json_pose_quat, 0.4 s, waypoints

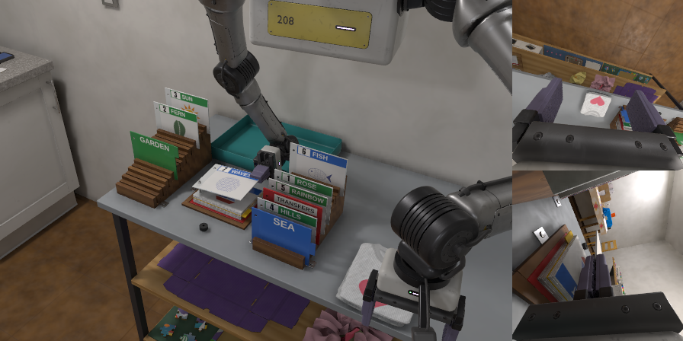R -77 -199 86, 99 -11 -6, 5 -10 99, 2. L 536 290 387, 0 0 -100, 0 -100 0, 94. Base. Camera 1016 275 943, -75 -33 -57, -40 92 0
{"right": {"position": [-0.077, -0.199, 0.086], "rotation": [0.489, 0.565, 0.459, 0.480], "gripper": 0.002}, "left": {"position": [0.536, 0.290, 0.387], "rotation": [0.000, -1.000, 0.000, 0.000], "gripper": 0.094}, "base": [0.000, 0.000, 0.000]}

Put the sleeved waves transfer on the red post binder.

{"right": {"position": [-0.077, -0.202, 0.085], "rotation": [0.454, 0.598, 0.409, 0.519], "gripper": 0.000}, "left": {"position": [0.536, 0.289, 0.387]}}
